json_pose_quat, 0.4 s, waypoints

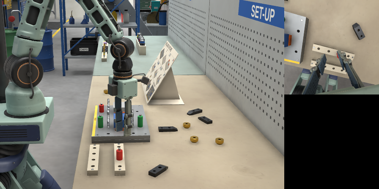R 363 -34 121, 1 1 -100, 49 -87 0, 42. Base. Camera 312 -1302 630, 9 95 -29, 100 -9 1
{"arm": {"position": [0.363, -0.034, 0.121], "rotation": [0.003, -0.967, -0.254, -0.004], "gripper": 0.042}, "base": [0.000, 0.000, 0.000]}

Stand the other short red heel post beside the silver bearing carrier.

{"arm": {"position": [0.349, -0.072, 0.105], "rotation": [0.000, -0.967, -0.254, -0.001]}}
